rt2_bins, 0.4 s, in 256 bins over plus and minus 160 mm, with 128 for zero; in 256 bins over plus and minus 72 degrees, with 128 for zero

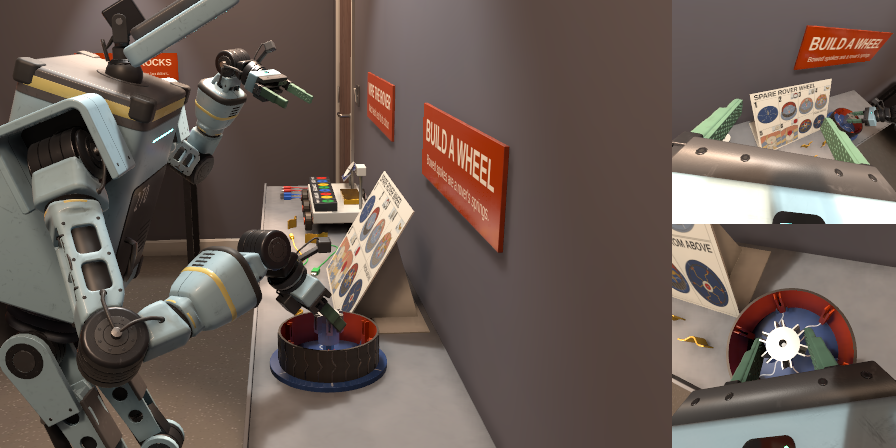R 474 -165 94, 53 36 -77, 57 -82 0, 55. L 382 400 444, 80 -43 -42, -48 -88 0, 110. Camera 496 -1443 630, -1 96 -27, 100 1 0

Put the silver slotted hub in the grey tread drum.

0 128 128 120 128 128 128 151 128 128 128 128 128 128 0
